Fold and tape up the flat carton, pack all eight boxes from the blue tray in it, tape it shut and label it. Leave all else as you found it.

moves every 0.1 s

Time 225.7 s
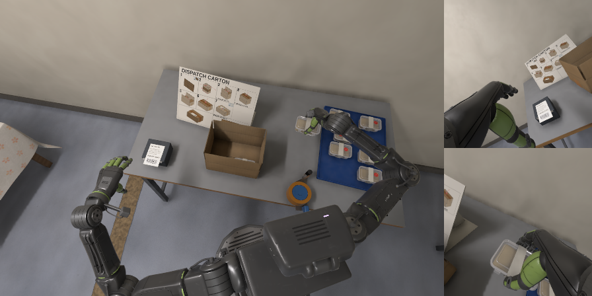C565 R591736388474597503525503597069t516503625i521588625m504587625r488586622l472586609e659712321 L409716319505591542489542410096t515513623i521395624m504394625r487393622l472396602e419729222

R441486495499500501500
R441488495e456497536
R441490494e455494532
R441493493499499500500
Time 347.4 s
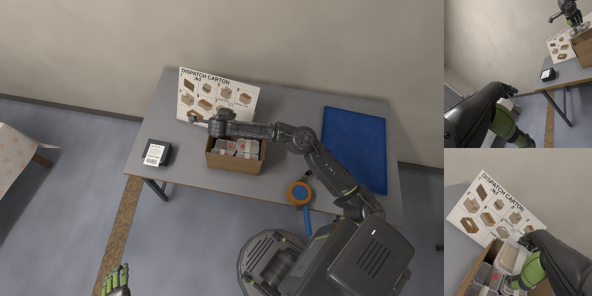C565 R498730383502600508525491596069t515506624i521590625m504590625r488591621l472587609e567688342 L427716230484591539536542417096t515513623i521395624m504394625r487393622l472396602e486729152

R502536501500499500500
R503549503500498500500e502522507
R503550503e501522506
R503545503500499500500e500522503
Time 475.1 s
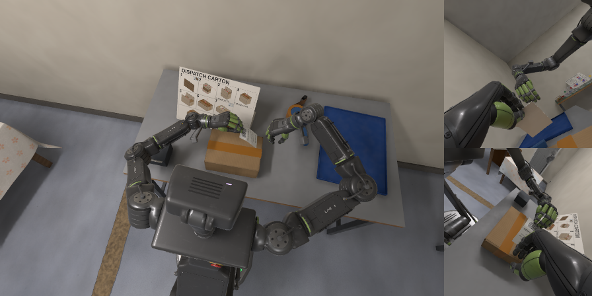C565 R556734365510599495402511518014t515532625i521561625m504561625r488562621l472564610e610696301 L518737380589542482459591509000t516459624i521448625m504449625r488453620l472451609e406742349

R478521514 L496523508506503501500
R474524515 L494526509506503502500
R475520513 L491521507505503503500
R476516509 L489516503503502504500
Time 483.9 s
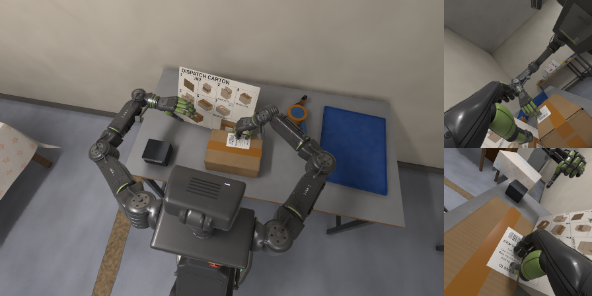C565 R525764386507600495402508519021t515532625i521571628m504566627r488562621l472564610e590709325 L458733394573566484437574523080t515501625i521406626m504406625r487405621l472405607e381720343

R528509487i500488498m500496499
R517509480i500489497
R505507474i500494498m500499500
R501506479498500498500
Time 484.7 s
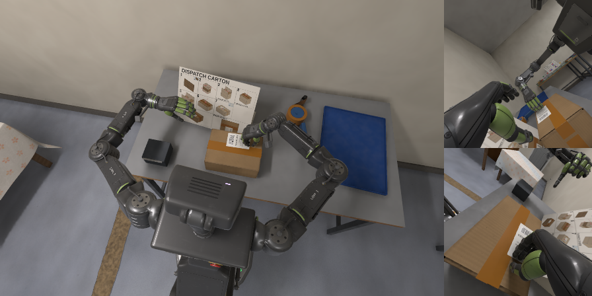C565 R532765377509599495402510519010t515532625i521556624m504558624r488562621l472564610e597709319 L458733395573566483437575523080t515501625i521406626m504406625r487405621l472405607e381720343

R503483495t500483500i501521501m501523502r500517500l501514500 Lt500511498i500491499m500488500r500488500l500491495
R508463494500502501500t500472500i501534501m501540500r500525501l498526499e508481493
R521456487505512504500t500465499i500539499m501537498r500533500l498528496 Li500495499
R534461477508522508500t500471498i499529498m500526499r500529500l500522494 Ll500499500
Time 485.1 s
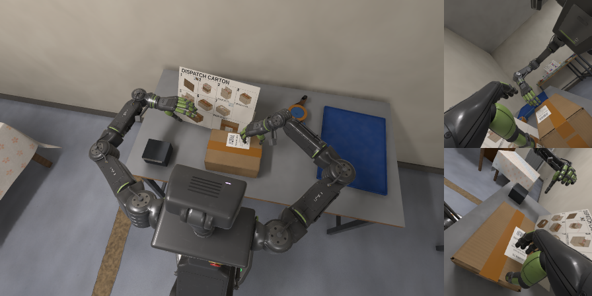C565 R536754374507600496404508526073t515506625i522591626m505596625r488588623l471590609e603703313 L458733395573566483437575523096t515511623i521396625m504394625r487394622l472396602e381720342

R543466471510526511500t500482498m499511500l501514493 Ll500501501
R546470470511527511500 Ll500500501
R546472470510527511500
R545472470510527511500
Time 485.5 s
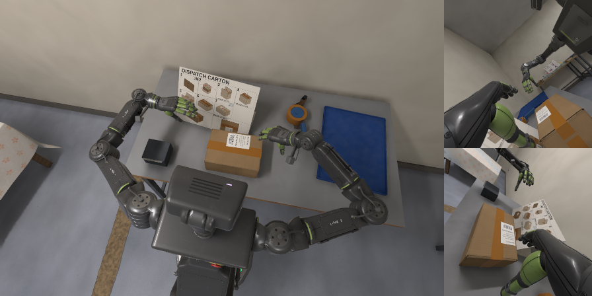C565 R554740362492599513422486561096t515488623i521606624m504607625r488606622l472601604e618702280 L458733394573566484437574523096t515512623i521395624m504394625r487393622l472397603e381720342

R544472470510527511500
R543473470510527510500
R543473470510527510500
R540474472509525510500e486504435
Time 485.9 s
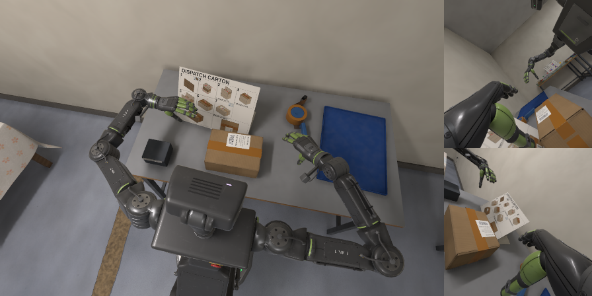C565 R573728350486593533457464583096t515488623i521606624m504607625r488606622l472601604e618703245 L458733394573566484437574523096t515512623i521395624m504394625r487393622l472397603e381720343

R525484483505515506500e490504463
R508495494502505502500e496503489
hold
R499500501
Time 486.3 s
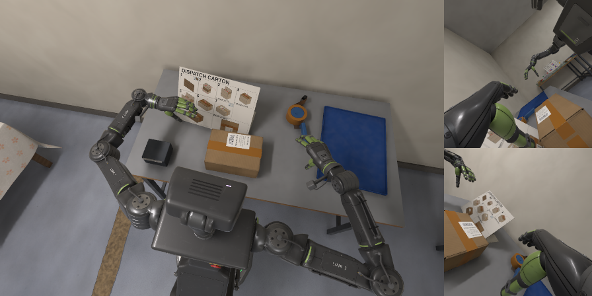C565 R580724346486591540471458586096t515488623i521606624m504607625r488606622l472601604e615704235 L458733394573567484437574523096t515512623i521395624m504394625r487393622l472397603e381721343

hold
hold
L499499498
L498499498
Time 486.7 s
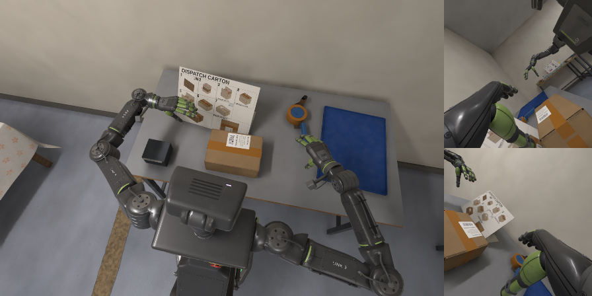C565 R580724346486591540471458586096t515488623i521606624m504607625r488606622l472601604e615704235 L458733394573567484437574523096t515512623i521395624m504394625r487393622l472397603e381721343

hold
hold
hold
hold
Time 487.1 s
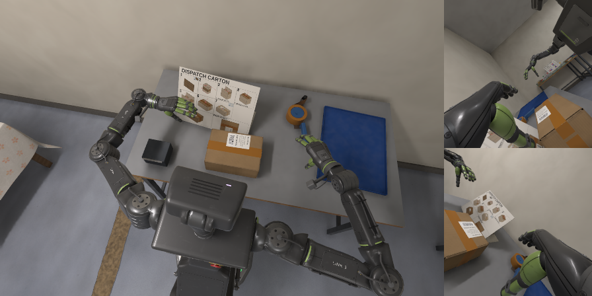C565 R580724346486591540471458586096t515488623i521606624m504607625r488606622l472601604e615704235 L458733394573566484437574523096t515512623i521395624m504394625r487393622l472397603e381721343

hold
hold
hold
hold
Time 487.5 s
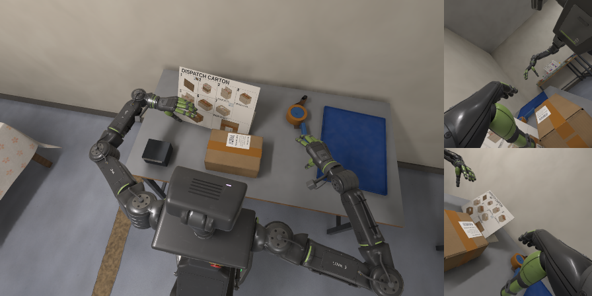C565 R580724346486591540471458586096t515488623i521606624m504607625r488606622l472601604e615704235 L458733394573567484437574523096t515512623i521395624m504394625r487393622l472397603e381721343

hold
hold
hold
hold
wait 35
done
